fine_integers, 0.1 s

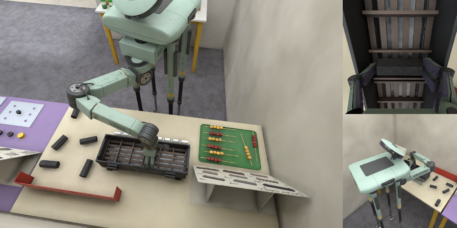R 583 248 89, 0 0 -100, 96 27 0, 101. Base. Camera 864 457 985, -52 -21 -83, -40 92 2
58333,24803,8948,-18943,-25017,33,10140,0,0,0

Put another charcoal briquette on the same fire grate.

58624,24321,11718,-18949,-25019,29,10139,-10,9,1
